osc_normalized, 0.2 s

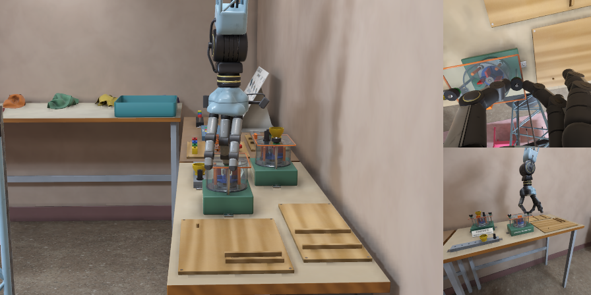R 510 -171 147, -1 -1 -100, -49 -87 1, 21, tips 0 -24 176, 30 98 175, 0 20 177, -30 95 176. Camera 5 -1648 484, 31 93 -20, 95 -31 0

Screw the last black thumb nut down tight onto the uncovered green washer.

[-0.002, 0.001, -0.006, -0.001, 0.006, -0.599, 0.92, 0.000, 0.000, 0.000, 0.000, 0.000, 0.000, 0.000, 0.000, 0.000, 0.000, 0.000, 0.000]
